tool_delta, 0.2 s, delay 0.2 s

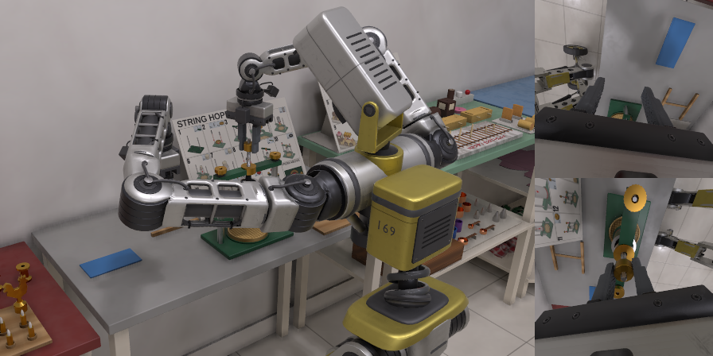R -31 582 1457, 0 100 0, 87 0 -49, 27. L -226 623 1237, 0 100 0, -61 0 79, 59. Base. Camera 854, 1 42 91, 100 -3 0

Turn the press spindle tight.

R500500500500500542473 L500500500500500500500
